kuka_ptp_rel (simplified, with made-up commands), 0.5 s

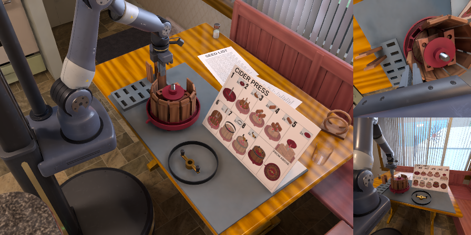R joints -14 31 96 0 53 9, 458 102 942, -1 -1 -100, 9 -100 1, 7. Torso joints 513. Base. Camera -15 -916 1862, 32 60 -73, 88 -48 0

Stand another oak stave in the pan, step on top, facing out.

PTP_REL {A1 -0.11, A2 1.04, A3 -0.06, A4 0.00, A5 -0.98, A6 0.12}
GRIP(0.0)
